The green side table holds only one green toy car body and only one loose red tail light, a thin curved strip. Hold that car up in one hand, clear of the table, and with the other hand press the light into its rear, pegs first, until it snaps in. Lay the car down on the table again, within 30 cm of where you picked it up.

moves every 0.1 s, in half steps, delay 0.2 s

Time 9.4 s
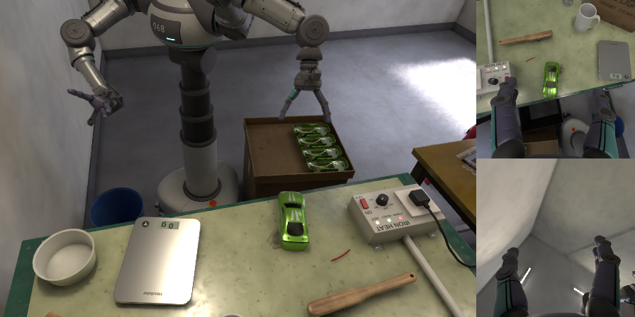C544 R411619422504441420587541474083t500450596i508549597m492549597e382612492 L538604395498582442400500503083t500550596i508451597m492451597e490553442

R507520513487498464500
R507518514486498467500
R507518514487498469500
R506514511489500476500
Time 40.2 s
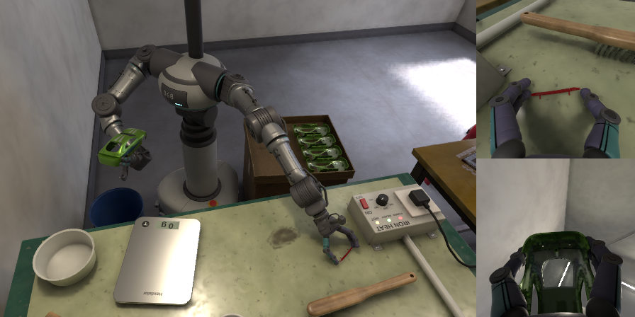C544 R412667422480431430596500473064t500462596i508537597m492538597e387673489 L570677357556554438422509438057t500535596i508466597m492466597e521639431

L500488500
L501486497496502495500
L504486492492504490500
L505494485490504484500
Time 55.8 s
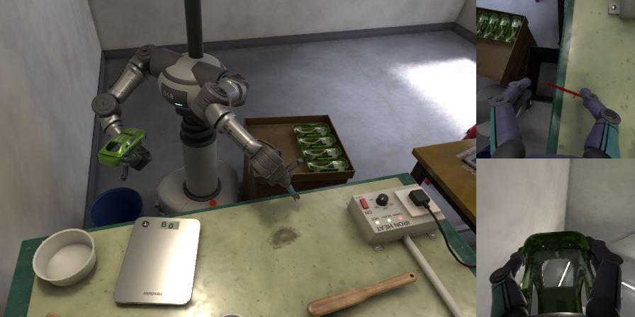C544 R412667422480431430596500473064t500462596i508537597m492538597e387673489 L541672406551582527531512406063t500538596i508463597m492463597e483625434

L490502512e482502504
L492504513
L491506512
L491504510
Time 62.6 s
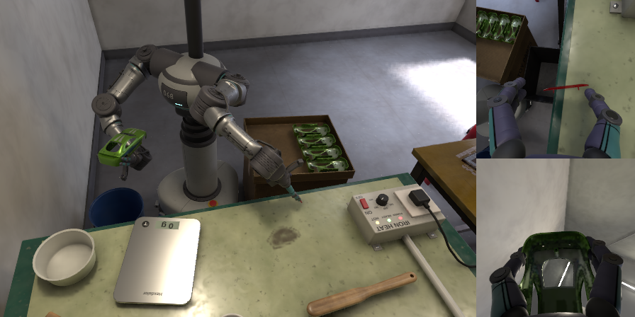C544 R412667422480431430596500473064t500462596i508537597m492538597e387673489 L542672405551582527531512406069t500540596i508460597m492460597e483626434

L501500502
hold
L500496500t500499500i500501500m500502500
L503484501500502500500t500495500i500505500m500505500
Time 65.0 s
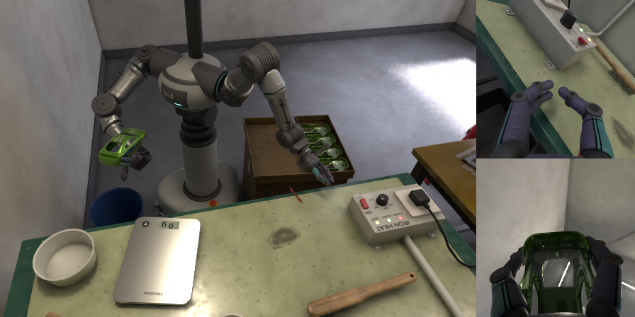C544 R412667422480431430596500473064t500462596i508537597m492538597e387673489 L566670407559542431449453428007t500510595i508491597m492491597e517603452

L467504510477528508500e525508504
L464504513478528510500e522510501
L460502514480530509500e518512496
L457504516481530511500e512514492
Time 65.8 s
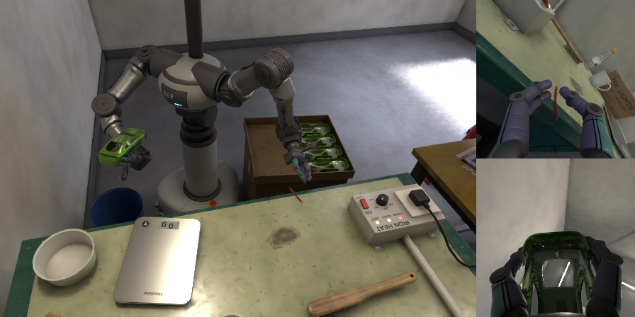C544 R412667422480431430596500473064t500462596i508537597m492538597e387673489 L548671412517522404437428472008t500510596i508490597m492491597e526609450

L459510517485524512500
L474516509490516508500
L490524501495508504500
L499526498
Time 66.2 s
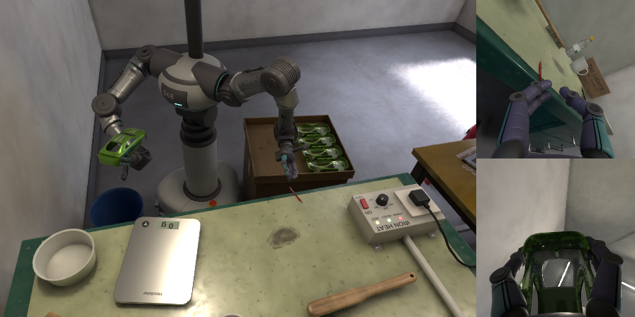C544 R412667422480431430596500473064t500462596i508537597m492538597e387673489 L540674416499512401440421491008t500510596i508490597m492491597e531614449

L501520497
L502512499
L500504500
hold
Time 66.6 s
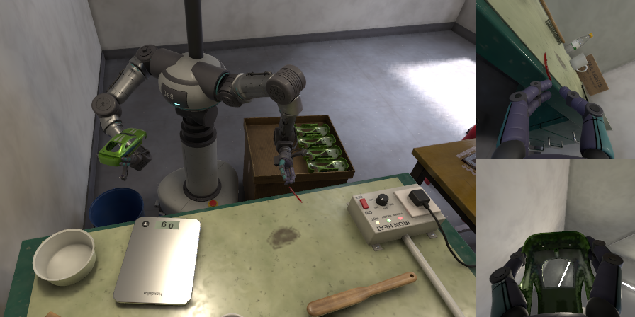C544 R412667422480431430596500473064t500462596i508537597m492538597e387673489 L540678415498511401440420492008t500510596i508490597m492491597e535618449

hold
hold
L502500495
L506500487503500501500
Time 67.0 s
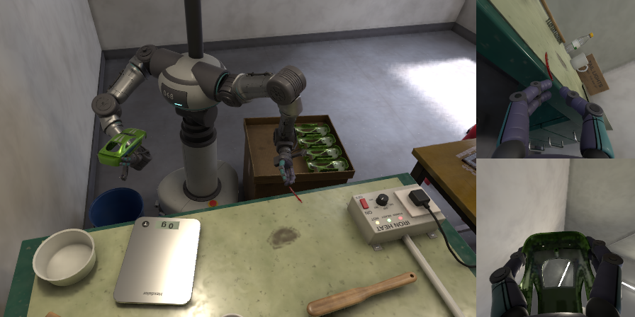C544 R412667422480431430596500473064t500462596i508537597m492538597e387673489 L540678415498512401440420492008t500510596i508490597m492491597e535618449

L509500484
L509500484
L508500487
L507500489
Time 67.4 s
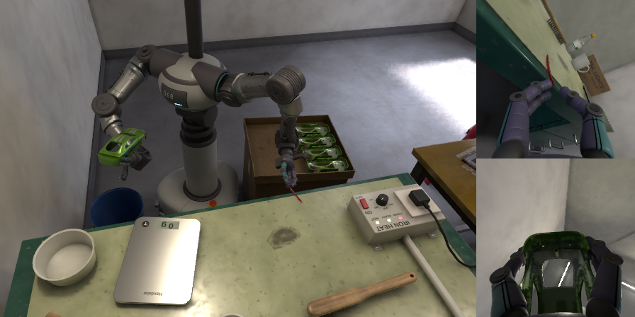C544 R412667422480431430596500473064t500462596i508537597m492538597e387673489 L541678412498513401441420491008t500510596i508490597m492491597e534618449

L506500492
L506502492e495504491
L506502492e489504487
L506500492e490504489
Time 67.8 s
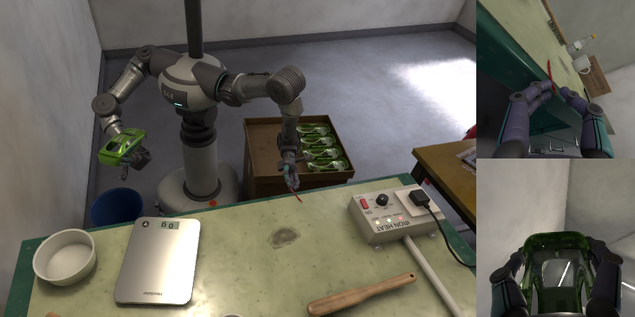C544 R412667422480431430596500473064t500462596i508537597m492538597e387673489 L543678410498513401441420491008t500510596i508490597m492491597e534618448

L502500495
L501500497
hold
hold
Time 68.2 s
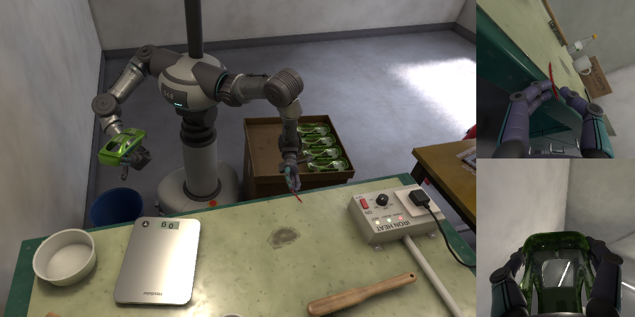C544 R412667422480431430596500473064t500462596i508537597m492538597e387673489 L543679409498513401441420491008t500510596i508491597m492491596e533619446

Lm500499501
hold
Lm500498501
hold
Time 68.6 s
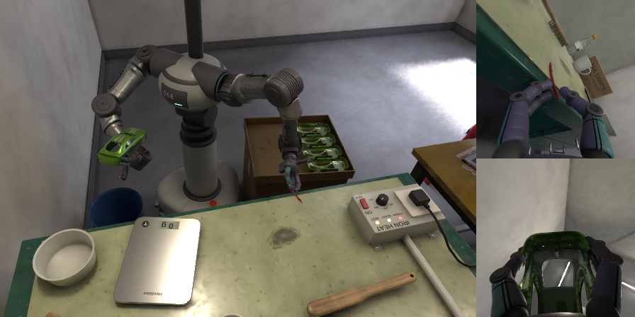C544 R412667422480431430596500473064t500462596i508537597m492538597e387673489 L543679409498513401441420491008t500510596i508491597m492491596e533619446

Lt500499501i500501501m500500501
Lt500496500i500504500m500504500
L499500498t500495500i500505500
Lt500495500i500506500m500504500
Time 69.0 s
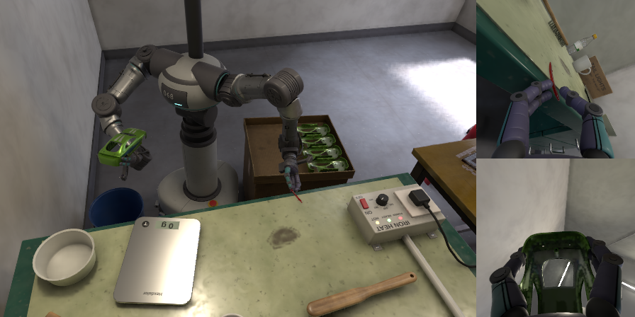C544 R412667422480431430596500473064t500462596i508537597m492538597e387673489 L543679409498513401441420491006t500509596i508492597m492492597e533619446

L499498498t500495500i500505500m500504501
Lt500499500m500502501
Lt500496498i500503498m500502499
Lt500494497i500503498m500503498
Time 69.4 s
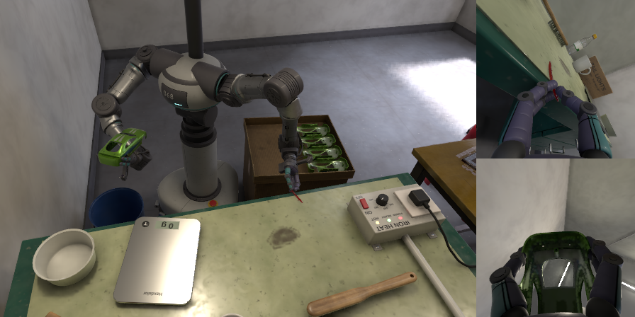C544 R412667422480431430596500473064t500462596i508537597m492538597e387673489 L543679409498513401441420491000t500505597i508497597m492496597e532619446

Lt500493497i500504498m500504498
L500500500m500505498
hold
hold
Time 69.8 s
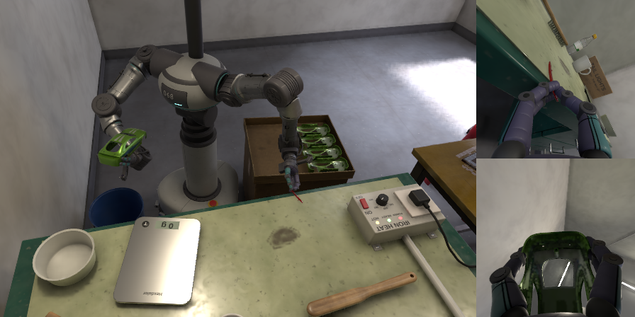C544 R412667422480431430596500473064t500462596i508537597m492538597e387673489 L543679408498513401441420491000t500504596i508499596m492496597e532619446

hold
hold
L500494500
L500488500
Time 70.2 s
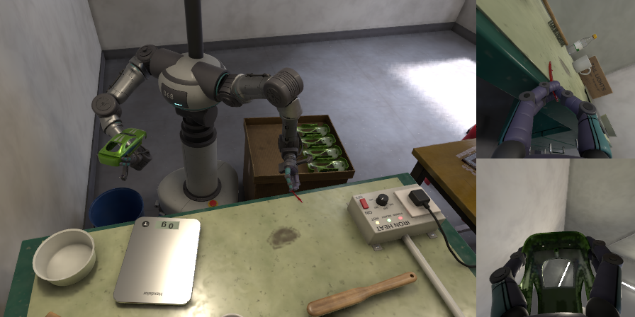C544 R412667422480431430596500473064t500462596i508537597m492538597e387673489 L543679408498513401441420491000t500504596i508499596m492496597e532619446

Ri500474496m500466496 L500484500
L500480500
L501476497
L501476497
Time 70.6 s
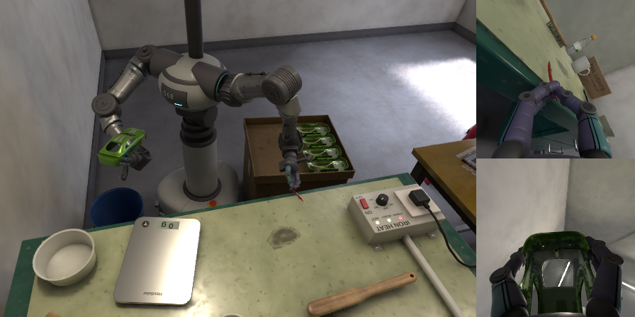C544 R412667422480431430596500473064t500462596i508537597m492538597e387673489 L543676408498513401441420491000t500504596i508499596m492496597e531616447

L502486499500498500500
hold
hold
hold
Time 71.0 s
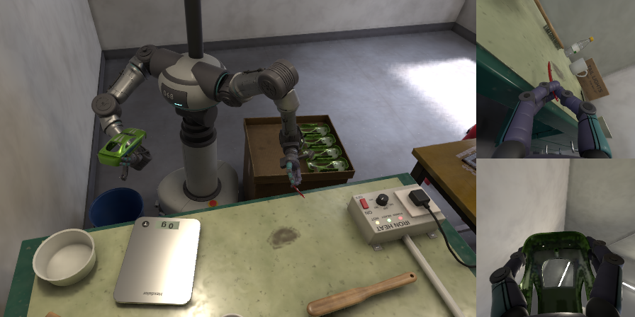C544 R412667422480431430596500473064t500462596i508537597m492538597e387673489 L544672408499513401441420490000t500504596i508499596m492496597e529614448

R503498501500496500500 L497484499
R505500502500490500500 L496468495501502497500
R507500502500482500500 L482464479502504489500
R509500501499478498500 L467468461505506479500
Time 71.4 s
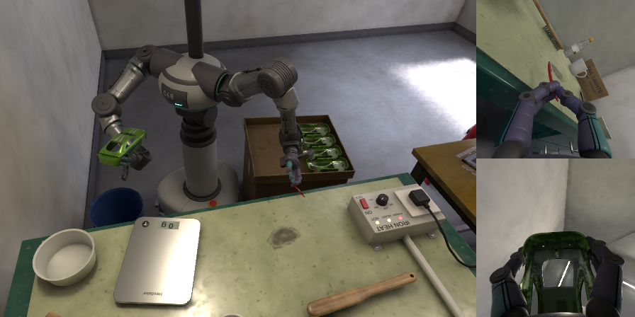C544 R413667422482431430597500476064t500462596i508537597m492538597e387673490 L543669407498513401440420491000t500504596i508499596m492496597e526611449

R511500502499476498500 L457474450507508472500
R513500502499474498500 L453480445508510468500
R511500502497474499500 L450486444507510466500e433492484
R511500502498474501500 L449486446508510468500e431496484
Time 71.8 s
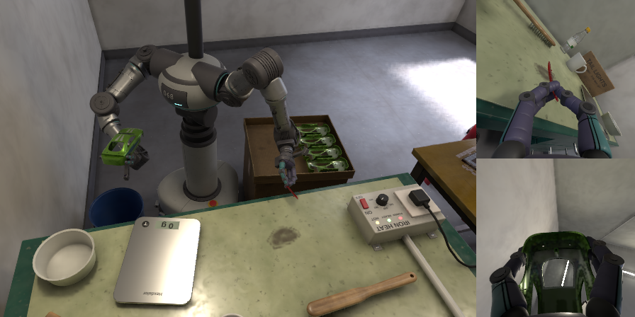C544 R415667422494430429600499493064t500462596i508537597m492538597e386671490 L535664397496518402425434491000t500504596i508499596m492496597e514606448

R511500502498474501500 L446486449508510468500e430498489
R511500502499476498500 L443486454508512468500t500495498m500506497e430500495
R511500500499476498500 L438488458506512468500
R513500500498474501500 L434488464506512468500
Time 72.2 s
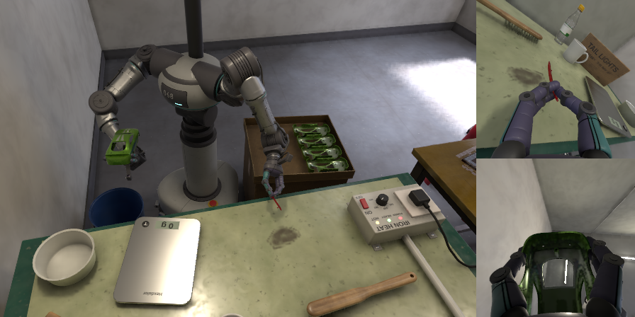C544 R418668423507429430599498512064t500462596i508537597m492538597e385670490 L523661386493525403411455495000t500504596i508499596m492496597e499605446

R513500502498474501500 L430488470506512468500
R511500502499474498500 L427486475506512468500
R511500502499474498500 L422486479506514468500e426508520
R513500502498474501500 L420488484506514468500e430510525
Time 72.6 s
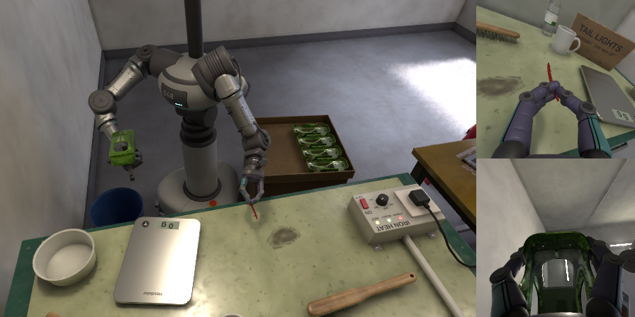C544 R420668423520428434595498531064t500462596i508537597m492538597e385669490 L508659380491531405403477502000t500504596i508499596m492496596e484606448

R513498502498476501500 L420490490506514468500e448502532
R513498502497476499500 L421488499506516468500e466492536
R513500502497474499500 L421488505506516468500e476486538
R511500502498474501500 L421488511504516471500e478486540
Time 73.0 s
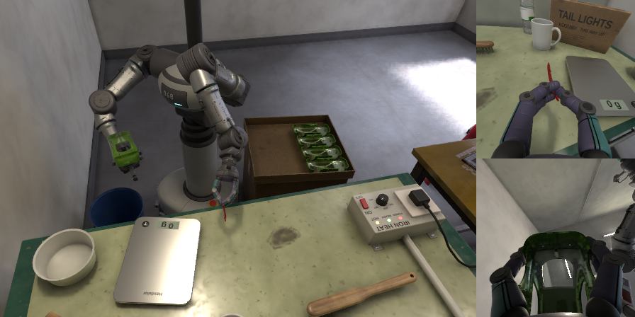C544 R423668423531426440588498548064t500462596i508537597m492538597e386668488 L490657377489537408401500512000t500504596i508499596m492496596e473606454

R513500502500474500500 L421490518504516471500e479488542
R513500500500474500500 L423490523504516469500e479488543
R513500500498474501500 L424490531504518469500e480490545
R513500502497476499500 L424490538504518471500e483490548
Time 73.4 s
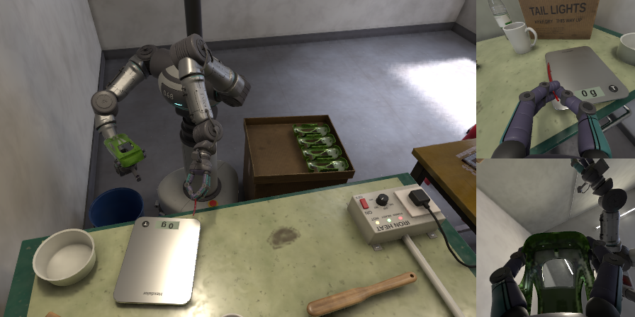C544 R426668424542425448576498565064t500462596i508537597m492538597e389668486 L474655381487543410405522524000t500504596i508499596m492496596e468604463

R513500502499476498500 L426490543504518471500e490488548
R511500500498476501500 L431490546504518471500e501484544
R509500501498482501500 L442492546504518475500e509482537
R507500502500488500500 L450492545505516477500e513484531
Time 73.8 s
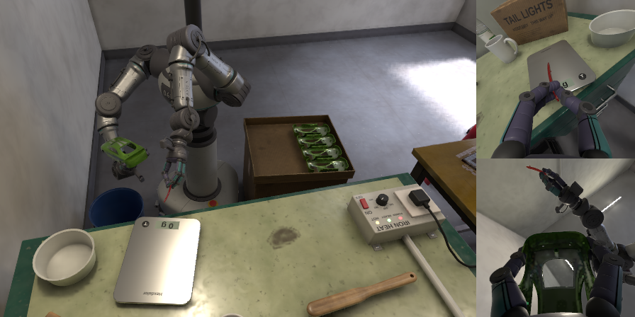C544 R429669424550424459563500577064t500462596i508537597m492538597e392668484 L458653390486548414417541537000t500504596i508499596m492496596e466601473

L458494543503516478500e512486528
R502498499501498502500 L464494541503516480500e511490526
L468494541502514482500e511490524
R500498500 L469494543501514480500e511490526
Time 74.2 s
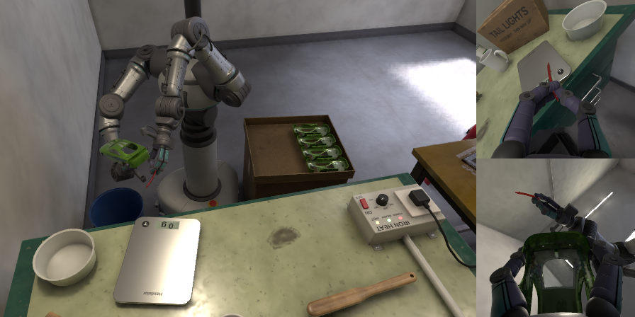C544 R430669424552424462559500581064t500462596i508537597m492538597e394669484 L448651399484553417429552547000t500504596i508499596m492496596e468598480

R500498500500500500500 L468494552503516478500e524484519
L465496563504518475500e560472485
L464496572505520473500e575470465
R500500500 L465494574504520471500e557484469
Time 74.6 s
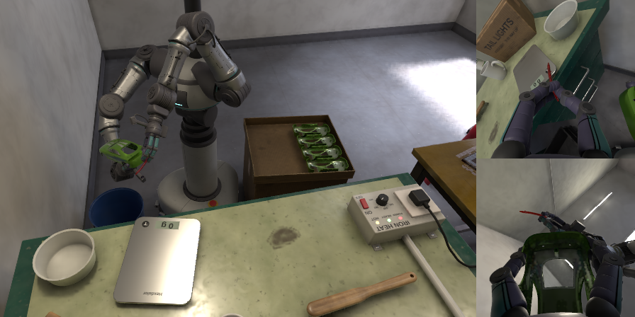C544 R430669424552424462559500581064t500462596i508537597m492538597e394669484 L441651411483557420444561555000t500504596i508499596m492496596e475594482

L465496570503520473500e531494478
L469502562503518478500e513500478
L479514543501512485500e502504476
L487522524501508491500e494506477
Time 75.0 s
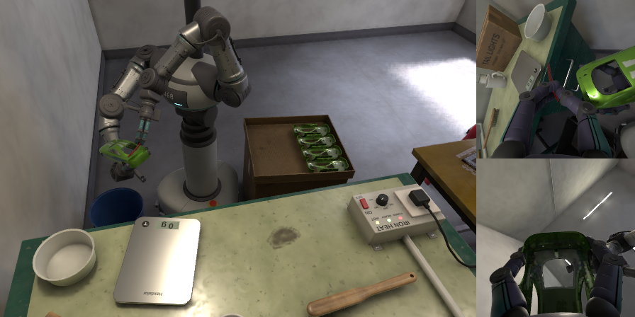C544 R430669424552424462559500581064t500462596i508537597m492538597e394669484 L434650426483562424465569564000t500504596i508499596m492496596e483592477

L493524511e491508480
L498522505e490506484
L501514502e493504492
Le497502499
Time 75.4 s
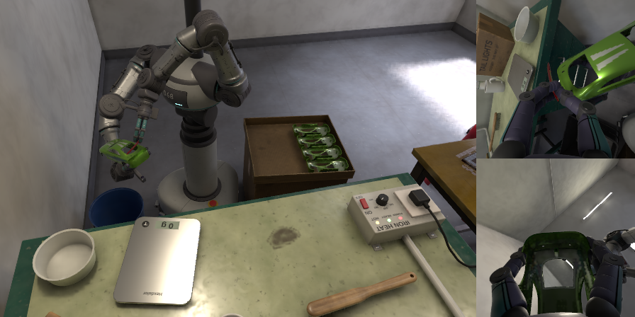C544 R430669424552424462559500581064t500462596i508537597m492538597e394669484 L432655429483563424470570565000t500504596i508499596m492496596e482593472

hold
hold
hold
hold
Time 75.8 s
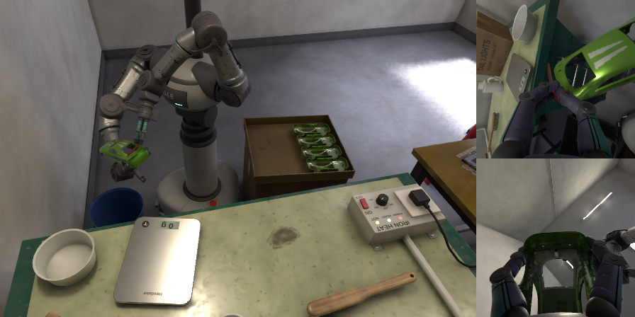C544 R430669424552424462559500581064t500462596i508537597m492538597e394669484 L432656429483563424470570565000t500504596i508499596m492496596e481593472

L502504499497502499500
L502510499497506499500e502502487
L504512501498506501500e506504481
L504512501499504503500e505504483
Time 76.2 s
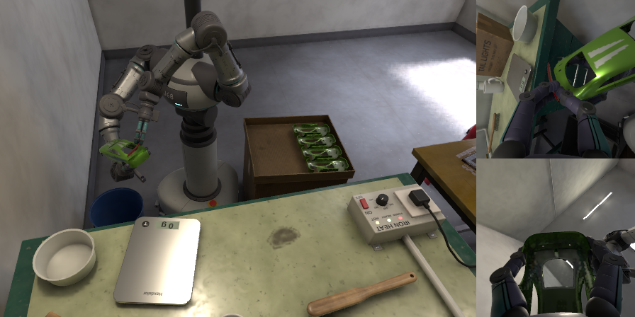C544 R430669424552424462559500581064t500462596i508537597m492538597e394669484 L432657429481562424472571565000t500504596i508499596m492496596e481594471

L503508501498504501500e503504484
L502506499498504501500e503504484
L502504499e503502490
hold
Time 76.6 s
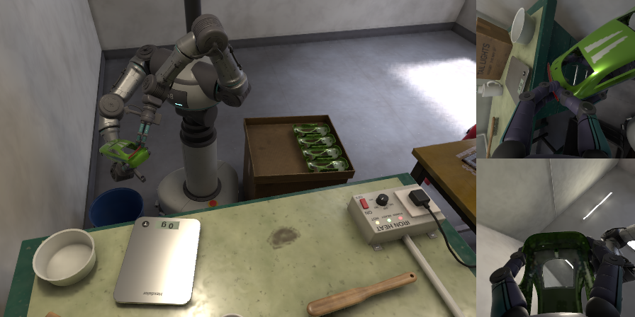C544 R430669424552424462559500581064t500462596i508537597m492538597e394669484 L433659429479561424473571565000t500504596i508499596m492496596e482594468

hold
hold
hold
L500500500
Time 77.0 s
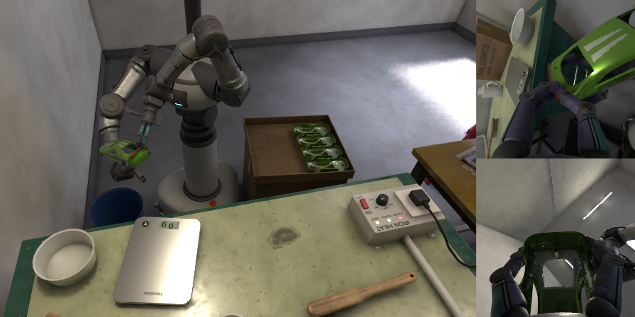C544 R430669424552424462559500581064t500462596i508537597m492538597e394669484 L433659429478561424473571565000t500504596i508499596m492496596e482595467

L502502499e504504488
L503504501e506506481
L503504501e504506482
L500502500
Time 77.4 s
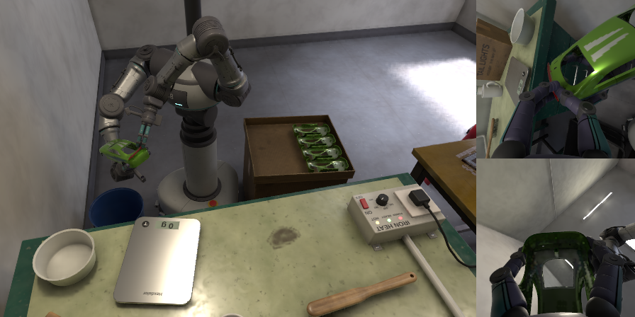C544 R430669424552424462559500581064t500462596i508537597m492538597e394669484 L433659429478561424473571565000t500504596i508499596m492496596e483595465

hold
hold
hold
hold
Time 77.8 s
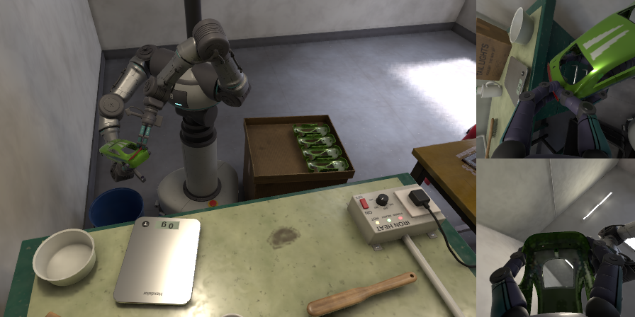C544 R430669424552424462559500581064t500462596i508537597m492538597e394669484 L433660429478561424473571565000t500504596i508499596m492496596e483596464

L500500500
hold
hold
L500500500
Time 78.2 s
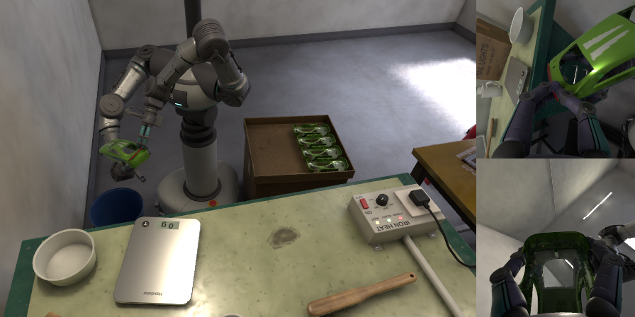C544 R430669424552424462559500581064t500462596i508537597m492538597e394669484 L433660429478561424473571565000t500504596i508499596m492496596e483596464

hold
hold
hold
L502502499
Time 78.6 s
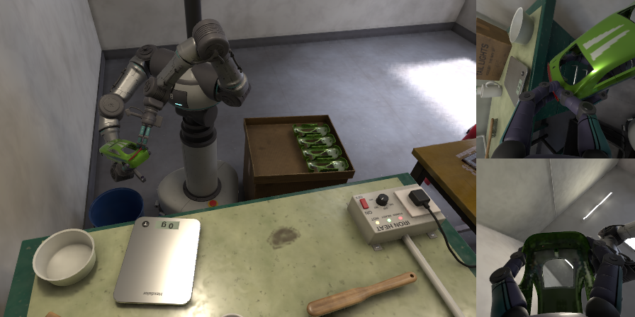C544 R430669424552424462559500581064t500462596i508537597m492538597e394669484 L433660429478561424473571565000t500504596i508499596m492496596e483596464

hold
hold
hold
hold
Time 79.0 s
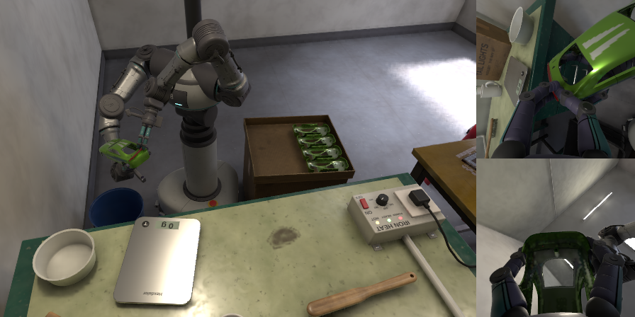C544 R430669424552424462559500581064t500462596i508537596m492538597e394669484 L433660429478561424473571565000t500504596i508499596m492496596e483596464

hold
hold
hold
L503500501
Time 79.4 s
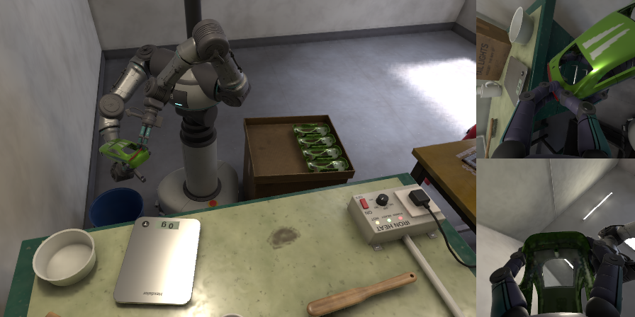C544 R430669424553424462559500581064t500462596i508537596m492538597e394669484 L433660429478561424473571565000t500504596i508499596m492496596e483596464

hold
hold
hold
hold
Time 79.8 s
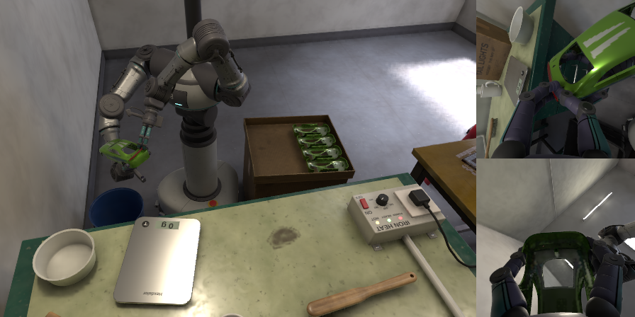C544 R430669424552424462559500581064t500462596i508537596m492538597e394669484 L433660429478561424473571565000t500504596i508499596m492496596e483596464

hold
L498498501
hold
L498498501
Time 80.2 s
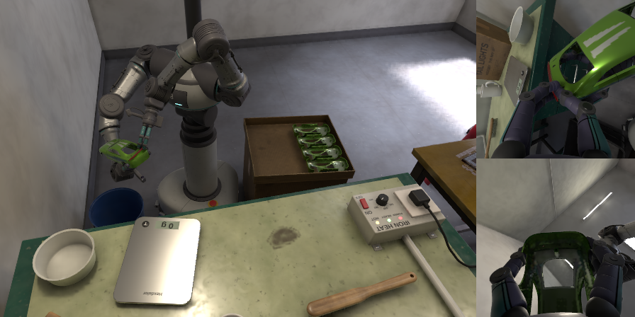C544 R430669424552424462559500581064t500462596i508537596m492538597e394669484 L433660429478561424473571565000t500504596i508499596m492496596e483596464

L498498501500498500500
hold
hold
hold
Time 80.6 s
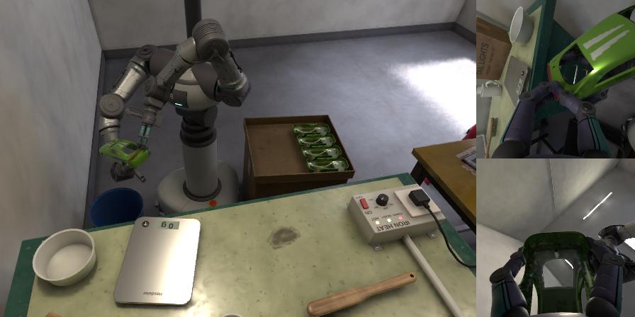C544 R430669424552424462559500581064t500462596i508537596m492538597e394669484 L433660429479561424472571565000t500504596i508499596m492496596e483596464

hold
hold
Lt500498499i500501499m500503499
Lt500499500i500501500m500501500
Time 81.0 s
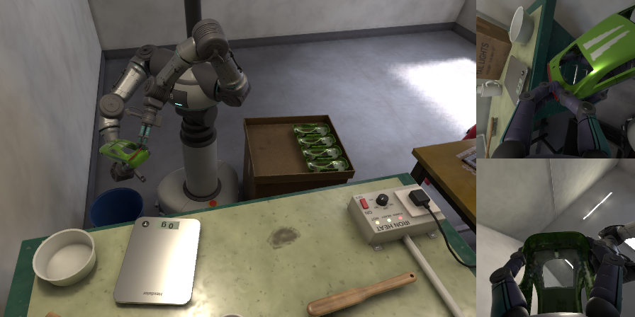C544 R430669424552424462559500581064t500462596i508537596m492538597e394669484 L433660429479561424472571565000t500504596i508499596m492496596e483596464

Lt500501500i500499500m500499500
hold
Lt500501500i500499500m500499500
Lt500502500i500498500m500499500
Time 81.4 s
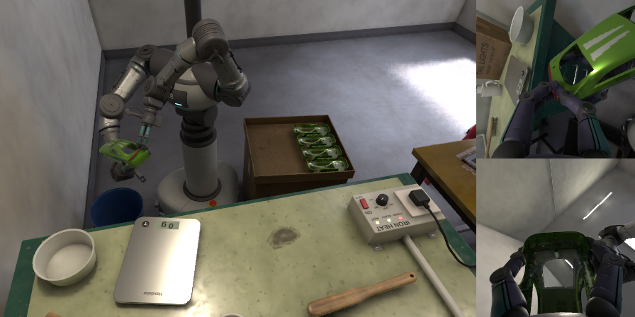C544 R430669424552424462559500581064t500462596i508537596m492538597e394669484 L433660429479561424472571565000t500505596i508498596m492494597e483596464

Lt500506500i500495500m500495500
Lt500508499i500492500m500493499
Lt500508500m500495500
Lt500508500m500498500
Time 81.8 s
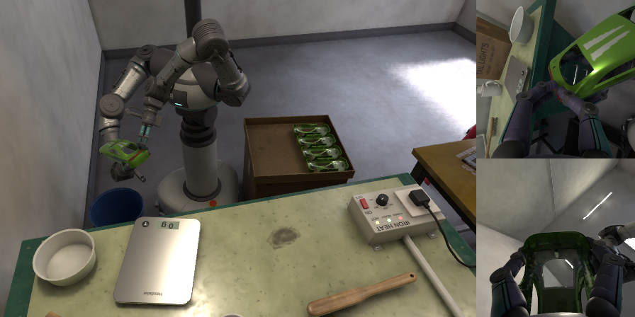C544 R430669424552424462559500581064t500462596i508537596m492538597e394669484 L433660429479561424472571565004t500508595i508494596m492490597e483596464

Lt500507501
Lt500507501m500501500
Lt500507502
L500500500
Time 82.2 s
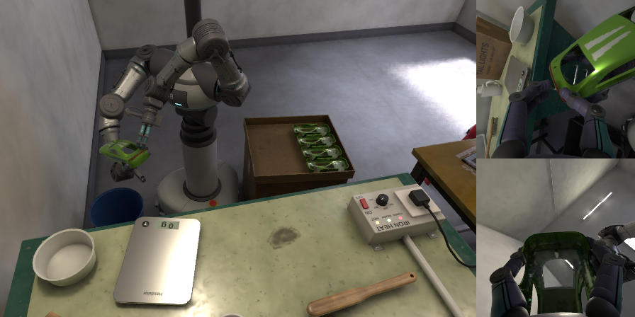C544 R430669424552424462559500581064t500462596i508537596m492538597e394669484 L433660429479561424472571565010t500511594i508490596m492488597e483596464

L500498500t500507503
L499494498
L499490498i500499500
L500488500t500505502
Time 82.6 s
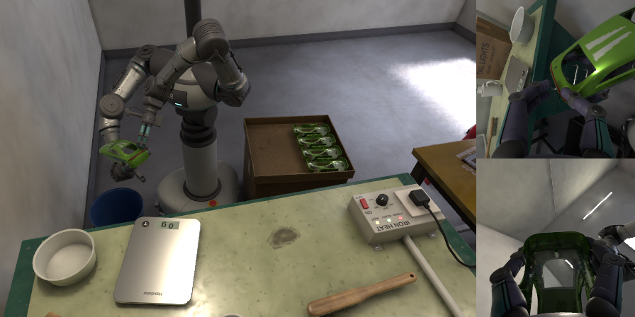C544 R430669424552424462559500581064t500462596i508537596m492538597e394669484 L433659428479561424472571565012t500513595i508490596m492489597e483595464

L498486501
L496484501t500498500e511500494
L497482503t500495499e513502489
L497482503e514502491
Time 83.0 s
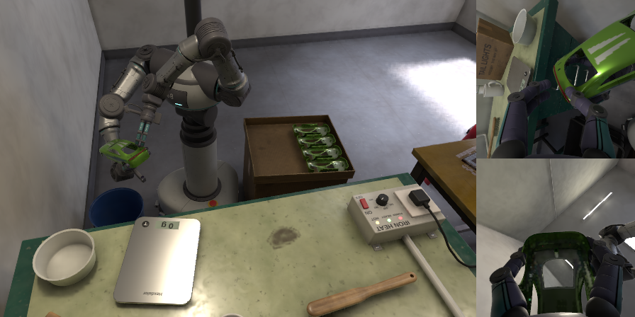C544 R430669424552424462559500581064t500462596i508537596m492538597e394669484 L433656429479561424472571565016t500517597i508489596m492489597e485595464

L499486503e509500495
L499492503
Lt500499500
hold
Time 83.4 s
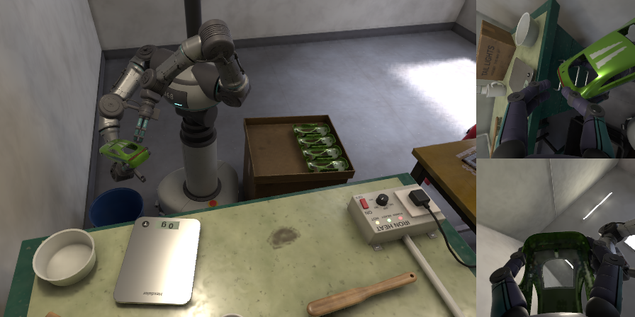C544 R430669424552424462559500581064t500462596i508537596m492538597e394669484 L432653429479561424472571565012t500512596i508489596m492489597e487595463

hold
L510492492502500499500t500504500i500496500m500496500e518504485
L519484487504500501500t500507500i500493500m500492500e537506472
L524484483513500506500t500510500i500490500m500490500e548508468
